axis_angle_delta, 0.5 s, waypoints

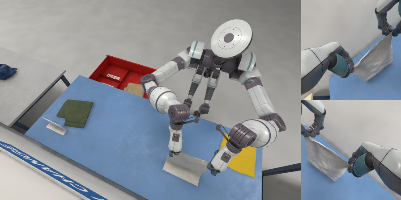R 897 -134 1148, 1 0 -100, 99 14 1, 0, tips 22 51 152, 31 69 154, 7 69 153. L 904 82 1146, 1 0 -100, -98 21 -1, 0, tips 22 -51 151, 29 -70 154, 6 -68 152. Base. Camera 1148 -170 2011, -50 -21 -84, -36 93 -2

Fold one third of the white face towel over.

right position: -5.7 0.2 -4.6; rotation: 0.24 0.97 0.03 0.6; thumb: 0.2 2.2 -0.9; index: -0.2 -1.7 -0.7; middle: 0.0 -0.6 -0.3
left position: -5.7 0.2 -4.6; rotation: -0.10 0.99 -0.07 0.6; thumb: 0.2 -1.8 -0.8; index: 0.0 1.4 -0.6; middle: 0.0 0.4 -0.2
base: 0.0 0.0 0.0
